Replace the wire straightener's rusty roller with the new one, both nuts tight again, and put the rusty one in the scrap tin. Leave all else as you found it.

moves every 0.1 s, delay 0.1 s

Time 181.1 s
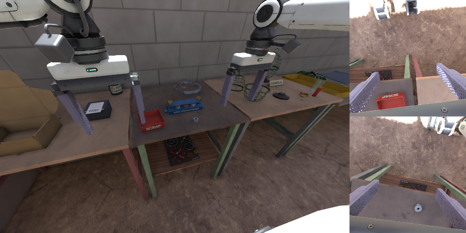C538 R563561353500600500406500467128e604498290 L459556312500600500405500467128e406500260

hold
B500500495
B500500483
B500500468
R502500500 L502500500 B500500454
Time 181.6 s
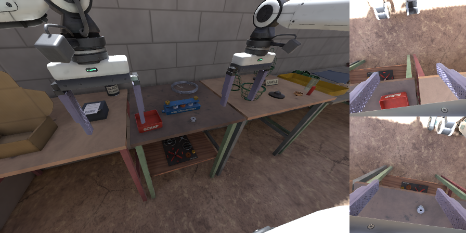C538 R563560353500600500405500467128e604498290 L459556312500600500405500467128e406500260

B500500443
R501500499 B500500435
R501500499 B500500433
B500500435
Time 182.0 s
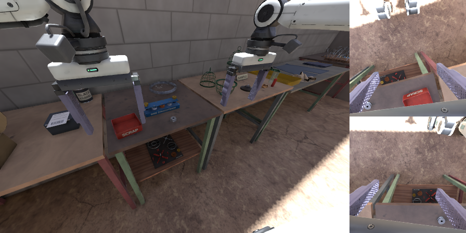C538 R563560353500600500405500467128e604498290 L459556312500600500405500467128e406500260

L500500500 B500500440
B500500449
R499500500 B500500462
L499500500 B500500478
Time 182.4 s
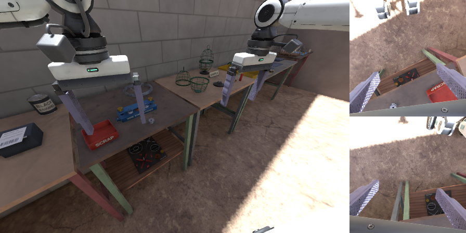C538 R563561353500600500405500467128e604498290 L459556312500600500405500467128e406500260

R498500501 B501500493
R498500501 L498500500 B508500500
B520500501
B532500500
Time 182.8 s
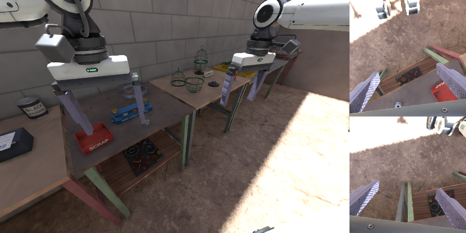C537 R563560353500600501405500467128e604498291 L459556312500600500405500467128e406501261

B543500500
B551500500
B557500500
B561500500
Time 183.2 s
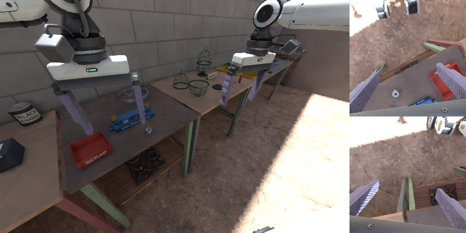C538 R563560353500600500405500467128e604498291 L459556312500600500405500467128e406500260

B563500500
B562500500
B558500500
B552500500
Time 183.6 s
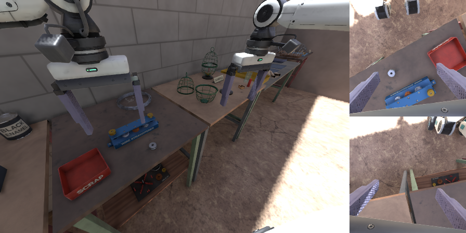C538 R563561353500600500405500467128e605498287 L459556312500600500405500467128e407500257

B544500500
B535500501
B524500501
B511500500
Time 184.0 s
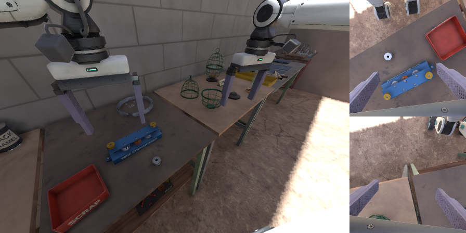C538 R563561353500600500405500467128e604498290 L459556312500600500405500467128e406500260

hold
hold
hold
hold
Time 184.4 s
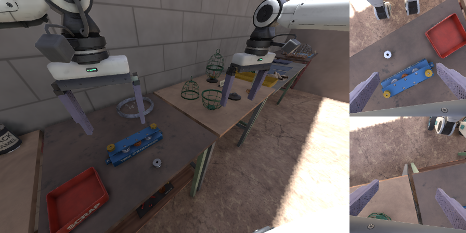C538 R563560353500600500406500467128e604498291 L459556312500600500405500468128e406500260

hold
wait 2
R501500500
R502498500
R504496500501501501500
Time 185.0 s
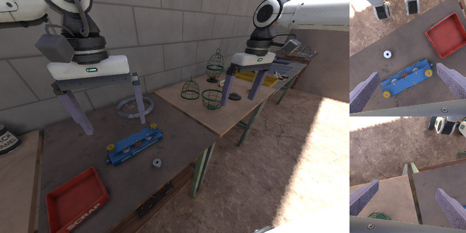C538 R563560353500600500406500467128e604498290 L459556312500600500405500467128e406500260

R506495501502502501500
R509494501502503501500
R511492500502503501500e506498492
R512491500502503502500e507498490
